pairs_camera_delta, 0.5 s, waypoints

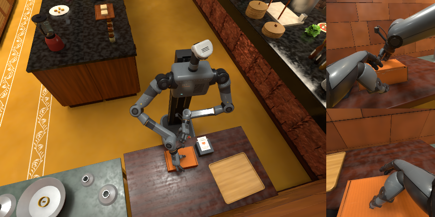R 157 425 1309, 60 42 68, -22 91 -36, 93, tips 15 -7 123, 29 102 125, 6 102 125, -13 41 67. L 131 250 1393, -46 83 31, -31 -47 83, 56, tips 17 -11 124, 27 -83 125, 6 -85 125, -13 -40 67. Base. Camera 1419, 2 -52 -85

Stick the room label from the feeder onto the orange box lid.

R: position x=+0 y=+1 z=+8 rotation rx=-2.8 ry=+1.1 rz=-0.7 grip=+2 thumb thumb_x=+0 thumb_y=-2 thumb_z=+0 index index_x=+0 index_y=+0 index_z=+0 middle middle_x=+0 middle_y=+0 middle_z=+0 ring ring_x=+0 ring_y=+0 ring_z=+0 | L: position x=+32 y=-11 z=-14 rotation rx=+0.1 ry=+0.0 rz=+0.1 grip=-1 thumb thumb_x=+0 thumb_y=+0 thumb_z=+0 index index_x=+0 index_y=-1 index_z=-1 middle middle_x=+0 middle_y=+2 middle_z=+0 ring ring_x=+0 ring_y=+0 ring_z=+0 | base forward=+0 left=+0 turn_left=+0.0
